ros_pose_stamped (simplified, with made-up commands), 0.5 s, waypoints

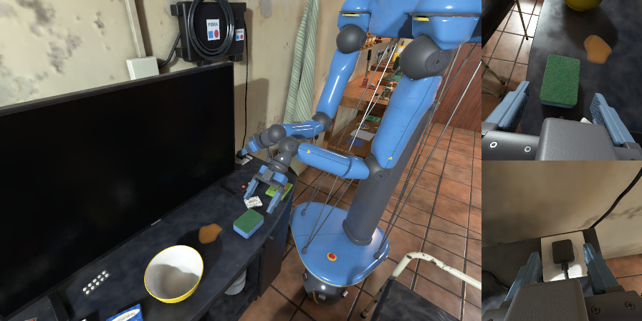R 534 -96 801, 53 -53 -66, -71 -71 0, 60. L 516 274 814, 52 53 -67, 71 -70 0, 88. Camera 612 846 1370, -5 -83 -55, -100 6 0
right_pose: {position: {x: 0.5341, y: -0.0959, z: 0.8011}, orientation: {x: 0.842, y: -0.347, z: 0.381, w: 0.159}}
right_gripper: {position: 0.0600}
left_pose: {position: {x: 0.5156, y: 0.2743, z: 0.8137}, orientation: {x: -0.843, y: -0.351, z: -0.375, w: 0.157}}
left_gripper: {position: 0.0880}

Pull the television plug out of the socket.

right_pose: {position: {x: 0.5518, y: -0.1133, z: 0.7764}, orientation: {x: 0.842, y: -0.349, z: 0.381, w: 0.157}}
left_pose: {position: {x: 0.5157, y: 0.2742, z: 0.8133}, orientation: {x: -0.843, y: -0.351, z: -0.376, w: 0.157}}
